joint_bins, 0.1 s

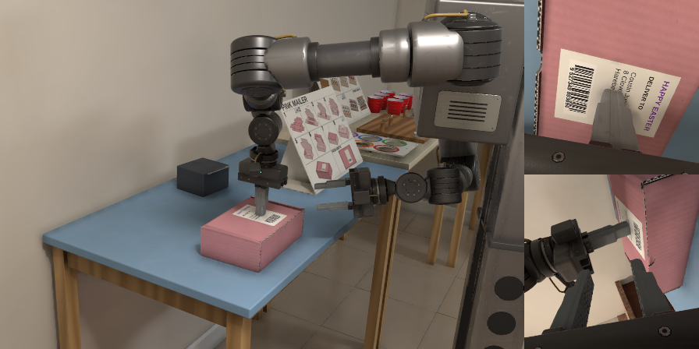R joints -15 -4 -77 106 70 -3 -106, 323 49 138, 97 11 -19, -20 6 -98, 40. L joints 84 6 -113 93 -67 -8 72, 465 59 87, 0 0 -100, 97 -25 0, 0. Torso joints 836. Base. Camera 208 1336 629, 19 -93 -33, -98 -22 5

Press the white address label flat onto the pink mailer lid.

128 128 128 128 128 128 128 93 128 128 128 128 128 128 128 0 128 128 128 128
